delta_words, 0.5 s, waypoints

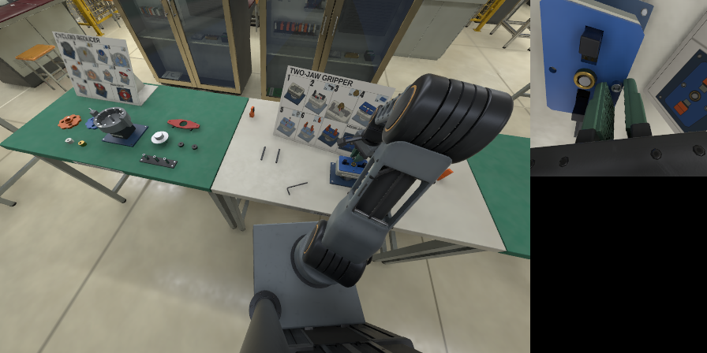R 367 563 426, 1 100 1, -26 -1 97, 14. Base. Camera 661, 0 86 51, 100 0 0

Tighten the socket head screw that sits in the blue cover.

R left 11 away 10 tipnear 1 ccw 68 tipright 1 B500500500
